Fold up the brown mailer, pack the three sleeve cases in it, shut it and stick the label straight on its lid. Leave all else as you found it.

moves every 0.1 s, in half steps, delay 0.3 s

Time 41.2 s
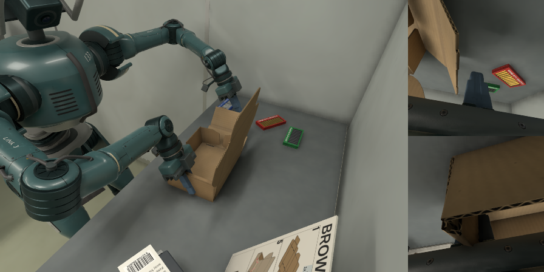C537 R498646374544587475545502589009e439584322 L539628456547585476546500589000e471574530

hold
L500500500
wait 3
L482490472492498505540
L466480445486496507540
L468484443483496508540
L477496454482500510540
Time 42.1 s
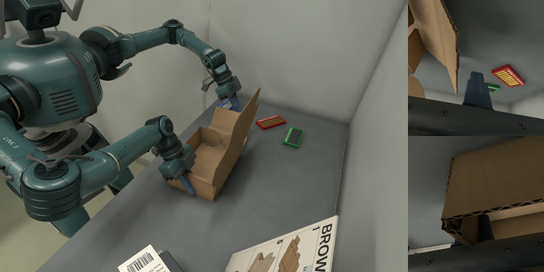C537 R498646374544587475546502589009e439584322 L539628456547585476546500589000e471574531

L482504465484502511540
L485508469485502509540
L488506471483500508540
L486506470482500510540
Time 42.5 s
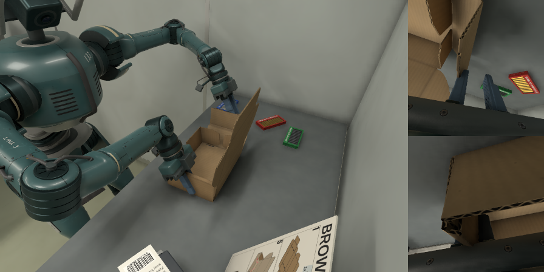C537 R498646374543587476546502589009e439584322 L532624445542584465543515589032e472574529

L486510467482500510500
L484514466485500509500
L483516463
L483518463497502501500
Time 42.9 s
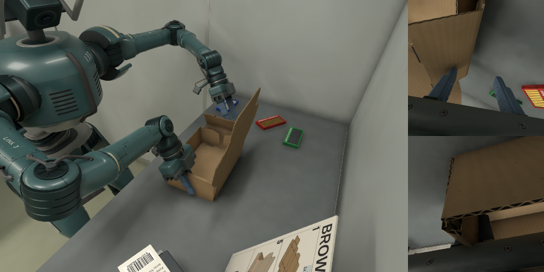C537 R498646374543587476546502589009e439584322 L529625438536581454542530586068e473575529

L491514477
L497504491
hold
hold
